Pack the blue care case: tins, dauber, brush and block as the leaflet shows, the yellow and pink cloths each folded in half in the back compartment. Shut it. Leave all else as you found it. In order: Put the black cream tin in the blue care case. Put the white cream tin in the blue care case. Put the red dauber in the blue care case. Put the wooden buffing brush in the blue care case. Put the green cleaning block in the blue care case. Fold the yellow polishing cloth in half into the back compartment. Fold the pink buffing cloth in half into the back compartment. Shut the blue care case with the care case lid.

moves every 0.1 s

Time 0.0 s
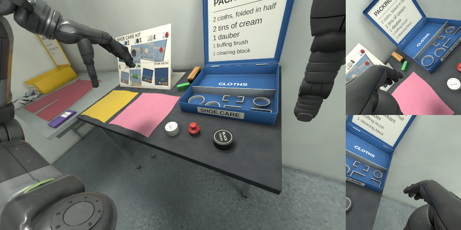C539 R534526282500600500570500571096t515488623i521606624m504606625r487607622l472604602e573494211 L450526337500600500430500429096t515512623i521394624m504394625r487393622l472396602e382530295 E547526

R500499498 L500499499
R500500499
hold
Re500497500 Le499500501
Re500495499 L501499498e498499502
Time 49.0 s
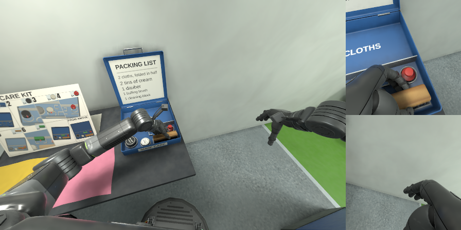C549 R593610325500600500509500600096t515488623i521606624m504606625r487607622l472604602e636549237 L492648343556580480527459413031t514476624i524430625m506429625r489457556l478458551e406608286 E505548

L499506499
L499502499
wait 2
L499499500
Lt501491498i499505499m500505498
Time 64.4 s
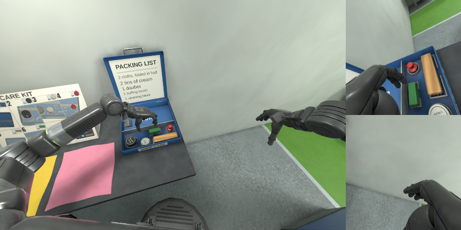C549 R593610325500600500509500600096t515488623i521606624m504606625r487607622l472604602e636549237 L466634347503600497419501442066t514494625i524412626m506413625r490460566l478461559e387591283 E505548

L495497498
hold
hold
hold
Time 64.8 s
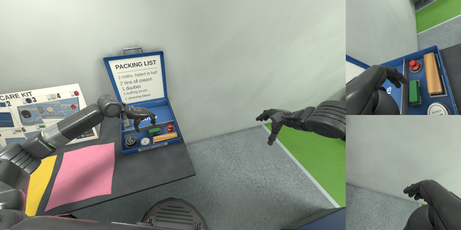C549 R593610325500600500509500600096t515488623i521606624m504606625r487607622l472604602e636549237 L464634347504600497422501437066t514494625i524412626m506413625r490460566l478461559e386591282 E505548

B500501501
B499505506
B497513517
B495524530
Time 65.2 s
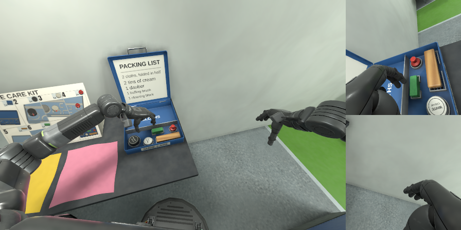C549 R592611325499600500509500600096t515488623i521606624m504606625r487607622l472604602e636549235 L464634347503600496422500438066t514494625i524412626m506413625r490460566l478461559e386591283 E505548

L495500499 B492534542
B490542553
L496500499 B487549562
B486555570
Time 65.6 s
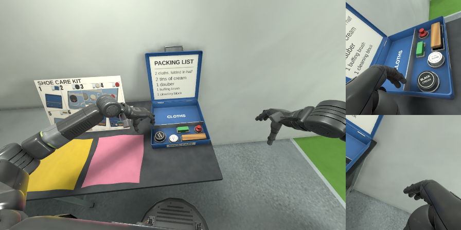C549 R592610325500600500508500600096t515488623i521606624m504606625r487607622l472604602e639549233 L464634346504600496422501437066t514494625i524412626m506413625r490460566l478461559e389591284 E505548

B484558574
B483560577
B483562580
B484560578
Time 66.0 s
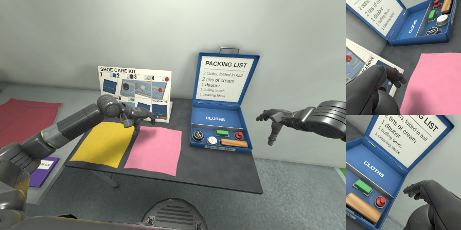C549 R593610325500600500509500600096t515488623i521606624m504606625r487607622l472604602e640549232 L464634346504600497422501438066t514494625i524412626m506413625r490460566l478461559e391591285 E505548

B484558574
B485555569
B487549562
B490542553
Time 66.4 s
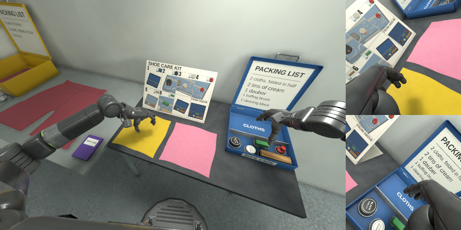C549 R593610325500600500509500600096t515488623i521606624m504606625r487607622l472604602e640549234 L465634346504600497422501438066t514494625i524412626m506413625r490460566l478461559e390591284 E505548

B492533543
B495524531
B497514519
hold
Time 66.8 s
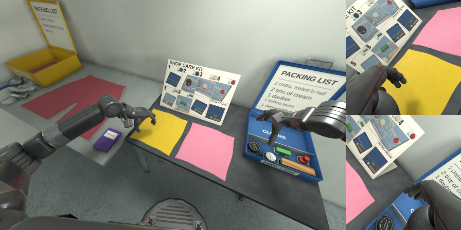C549 R594610325500600500509500600096t515488623i521606624m504606625r487607622l472604602e638549236 L465634347504600497422501438066t514494625i524412626m506413625r490460566l478461559e388591283 E505548

hold
hold
hold
L497500500500499500500
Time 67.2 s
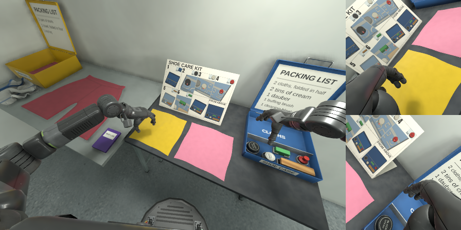C549 R593610325500600500509500600096t515488623i521606624m504606625r487607622l472604602e636549237 L464634347504600497422501438066t514494625i524412626m506413625r490460566l478461559e385591282 E505548

hold
hold
hold
hold
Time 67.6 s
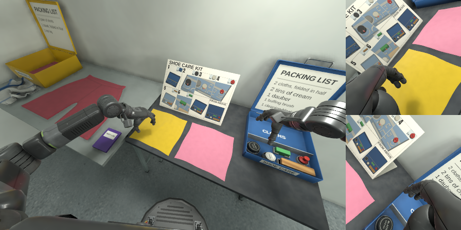C549 R593610325500600500509500600096t515488623i521606624m504606625r487607622l472604602e636549237 L464634347504600497422501437066t514494625i524412626m506413625r490460566l478461559e386591282 E505548

hold
Lt500503500i498497500m500508498
Lt501509500i496490500m499528486
Lt501515499i494487499m499539468
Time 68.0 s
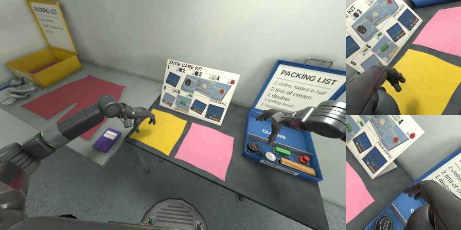C549 R593610325500600500509500600096t515488623i521606624m504606625r487607622l472604602e636549237 L464634347504600497422501437066t515499625i521405626m505432617r490460566l478461559e386591282 E505548

Lt501515498i494487498m500533455
Li495492498m501517464
Lt500505499
hold
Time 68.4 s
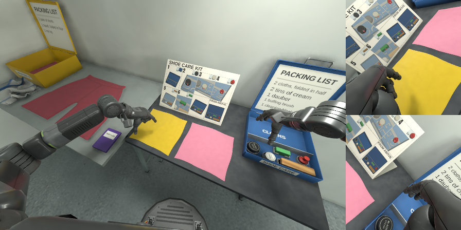C549 R593610325500600500509500600096t515488623i521606624m504606625r487607622l472604602e636549237 L464634347504600497422501437071t515512623i515395624m506457575r490460566l478461559e386591282 E505548

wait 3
Ri499500500m500490500r500497501
Ri497500500m500466493r500476499l501488505
Ri495500500m501445471r501442481l504457504
Ri495500500m502450457r502440455l507437481
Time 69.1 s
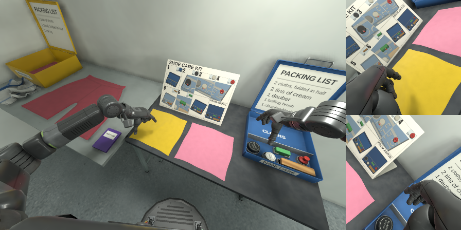C549 R593610325500600500509500600085t515488623i518605624m504571617r487578620l473588608e636549237 L464634347504600497422501437071t515512623i515394624m506457575r490460566l478461559e386591282 E505548

Rm502472461r503461449l506449456
Rm501492479r502489464l503477458
Rm501497492l500498475
Rm500500495r500500495l500501494
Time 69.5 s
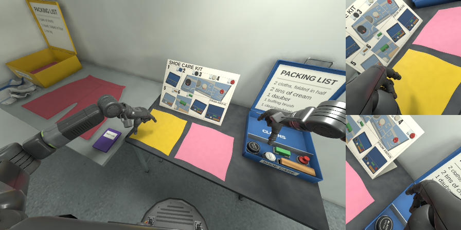C549 R593610325500600500509500600072t515488623i515605624m506543578r490540568l478538564e636549237 L464634347504600497422501437071t515512623i515394624m506457575r490460566l478461559e386591282 E505548

Rm500500496l501500498
Rl501500498
Rl500501497
Rl500500498
Rl500500499
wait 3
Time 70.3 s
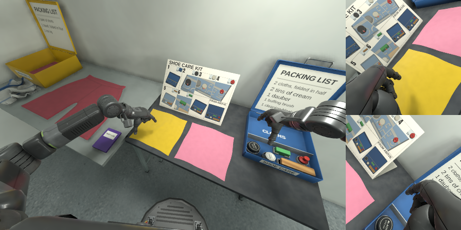C549 R593610325500600500509500600072t515488623i515605624m506543575r490540567l479539560e636549237 L464634347504600497422501437071t515512623i515394624m506457575r490460566l478461559e386591282 E505548

R489504505500501500500t500502501i500494502 L497500506500496500500t500494502i500506502
R478509511500503501500t500507502i500487502 L493500514500493500500t500487502i500513502
R464515516500505501500t500512501i500484501 L486497526499488499500t500484501i500517501
R455517519500505501500t500513501i500488500 L480495535499485499500
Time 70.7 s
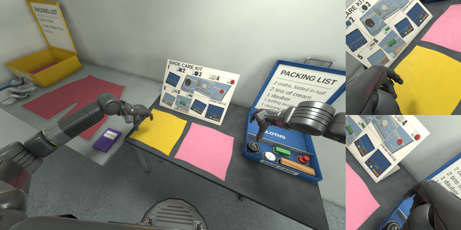C549 R584614329499600500513500599056t515495625i515590626m506543575r490540567l479539560e635546246 L461633353505600496430501429049t515498625i515410625m506457575r490460566l478461559e386591283 E505548

R448518519501505501500t500510500i500497500 L479498540499483499500t500491499i500503499
R445517518501505501500i500496500e473495564 L482506540499483499500t500496500i500503500
R445516515501505501500e469498561 L492519533499484499500t500495500i500505500m500499499
R445515514501505501500t500502498e464502559 L501529524499485499500t500499500i500503500m500499500
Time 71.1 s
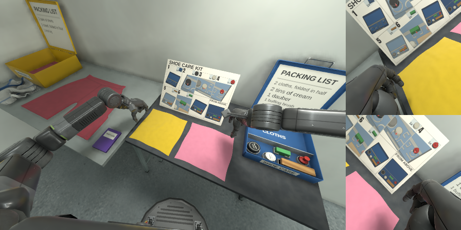C549 R563621336498600501519500598045t515504625i515586625m506543575r490540567l479539560e625544270 L456638367507600495447500415041t515492624i515415625m506456574r490460566l478461559e391592287 E505548

R445516513500505501500t500499500i500497500e460508555 L506530514500489500500i500501500e512510503
R445516513500505501500t501510500i501487499m500500498r500501498l500501498e456510551 L506523508500492500500e513511503
R444516511501504501500t500503500i500501500m500500499r500501500l500501500e454514546 L504512503
R444516511501504501500t500507500i500496500r500500499l500500499e452516541 L503505500500498500500
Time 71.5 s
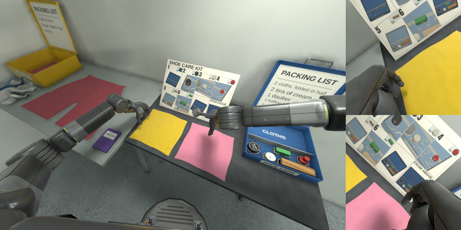C549 R541628341497600501525500597037t515510625i516580625m506544573r490540566l478540559e609548290 L458646370508600495455499411041t515492624i515415625m506456575r490460566l478461559e396597288 E505548

R445516510501505501500t499498499i499507500m500500501r500500501l500500501e449516537
R446517510501505501500
R446518510501506502500i500505500
R446519510500506502500t500499500
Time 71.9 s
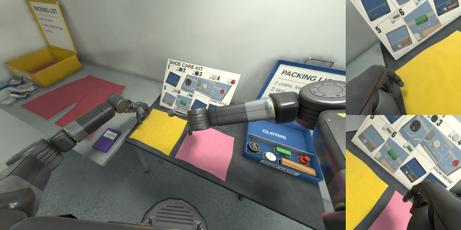C549 R520635345495600502532500595041t514508624i515585625m506544574r490540566l478539560e589555303 L458646370508600496456500410041t515492624i515415625m506456575r490460566l478461559e397597288 E505548

R449521509500507502500 L500498499
R454523507501508502500
R466522504501508502500
R479518502501507502500
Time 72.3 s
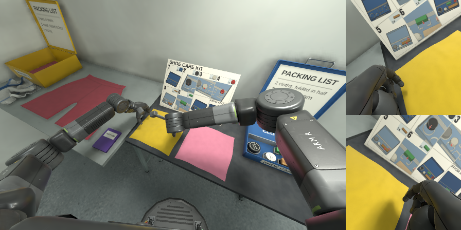C549 R504644348493600503542501591041t515508624i515585625m506544574r490540566l478539560e570564308 L458646370508600496456500410041t515492624i515415625m506456575r490460566l478461559e397597288 E505548

R492510501501505501500
hold
hold
hold
R501499499
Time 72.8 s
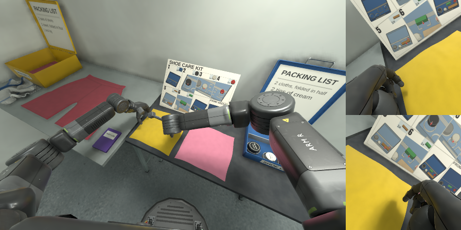C549 R503645348493600504545500589041t515508624i515585625m506544574r490540566l478539560e566567308 L458646370508600496456500410041t515492624i515415625m506456575r490460566l478461559e397597288 E505548

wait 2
R502499499 L502499499
hold
R502499499 L502498499
hold
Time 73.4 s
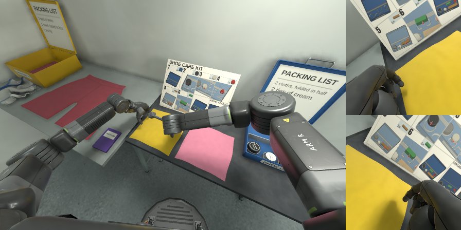C549 R503646348493600504545500589041t515508624i515585625m506544574r490540566l478539560e567567308 L459646370508600496456500410041t515492624i515415625m506456575r490460566l478461559e397597288 E505548

hold
hold
R501507499 L501507499
R502515499 L502516499
R502521498 L502521498
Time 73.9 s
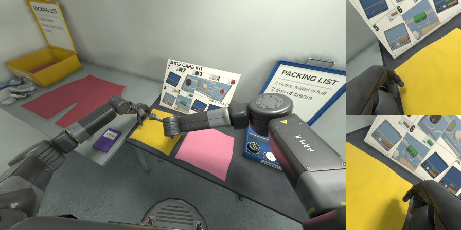C549 R503649348493600504545500589041t515508624i515585625m506544574r490540566l478539560e566568308 L459650370508600496456500410041t515492624i515415625m506456575r490460566l478461559e398598288 E505548

R501519499 L502519499
R501515499 L501514499
R500511499 L501510499
L500505499
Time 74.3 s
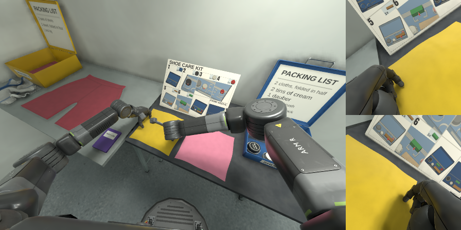C549 R503655349493600504545500589041t514508624i515585625m506544574r490540566l478539560e565572307 L459655371508600496456500410041t515492624i515415625m506456575r490460566l478461559e399600287 E505548

R501502498
Rt501500500
R501502499
hold
Rt501505500i500495500 Lt500495500i500506500
hold
Rt500505500
Ri500495500 Li500506500
hold
Rt501501500i500499500 Lt500499500
Rt501505500i501495500r500500499l501500499 Li500505500
Rt501510500i501491500m500500497r500500497l501500498
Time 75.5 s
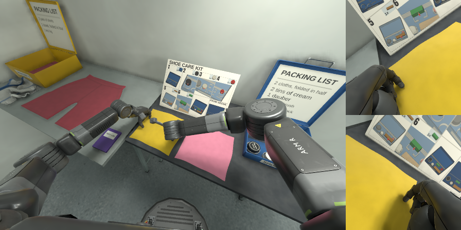C549 R503655349493600504545500589041t514508624i515585625m506544574r490540566l479539559e565572308 L459655371508600496456500410040t515492624i515418625m506456575r490460566l478461559e399600288 E505548

Rt501514500i501487500l501500497 Li500505500
Rm500500497r500500497
Rt501513499i501489499m500500497r500500497l501500498 Lt500495500i501504500m500500499
Rt501512499i501489499m500500497r500500497l500500498 Lt500491500i501508500m500500497r500499498l501500498
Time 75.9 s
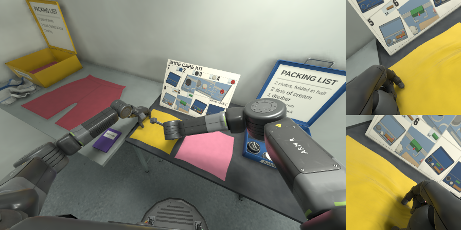C549 R503655349492600504545500590028t515516624i516575625m506544570r490540562l479540556e565572308 L459655371508600496456500410039t515492624i515419625m506456574r490460566l478461559e399600288 E505548

Rt501512498i501490498m500500497r500500497l500500498 Lt500486500i501512499r500500497
Rt501513499i500492499m500500497r500500497l500500498 Li501512499m500500497l501499497
Rt501513498i500493499m500500497l500501498 Lt500487499i501511499m500500497r500500497
Rt501512498m500500497r500501497l500501498 Lt500487499i500508499m500500497r500500497l500500498
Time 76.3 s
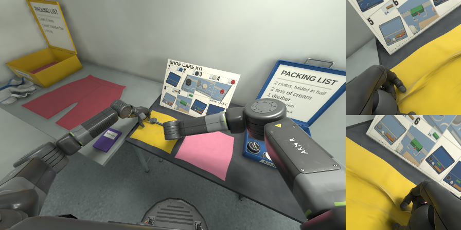C549 R503655349492600503544501590016t515523624i516565624m506544566r490540559l479540554e565572308 L459655371508600496456499410026t515485624i516432624m506456570r491460562l479460556e399600288 E505548

Rt500512498i500495499m500500497l500501498 Lt500487498i500507499m500500497l500500498
Rt500510498i500496499l500501498 Lt500487498i500506499m500500497r500500497l500500498
Ri500496499m500501498r500501499 Lt500486498i500506499m500500497l500499498
Rt500508499i500497500l500501499 Lt500488498m500500497r500499497l500499498
